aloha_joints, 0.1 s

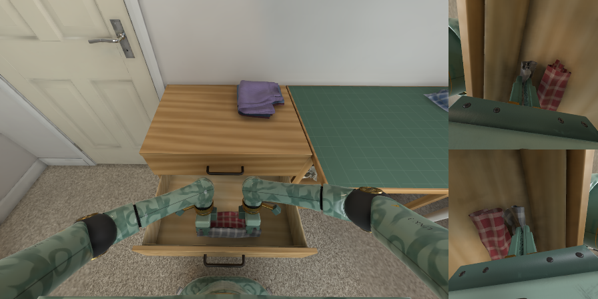R joints 56 20 -94 76 97 -87 -4, 338 -97 577, -38 0 -93, -93 1 38, 4. L joints 42 15 -73 75 87 -104 -2, 334 72 577, -38 0 -93, 93 -1 -38, 6. Torso joints 254. Base. Head 0 52. Camera 178 0 1282, 62 0 -78, 0 -100 0
[0.738, 0.258, -1.267, 1.302, 1.518, -1.819, -0.042, 0.06, 0.976, 0.345, -1.643, 1.326, 1.687, -1.524, -0.076, 0.03, 0.254, 0.000, 0.000, 0.000, 0.002, 0.901]

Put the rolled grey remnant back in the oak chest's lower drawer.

[0.727, 0.227, -1.264, 1.216, 1.531, -1.802, -0.097, 0.05, 0.947, 0.316, -1.638, 1.248, 1.713, -1.521, -0.132, 0.00, 0.254, 0.000, 0.000, 0.000, 0.002, 0.902]
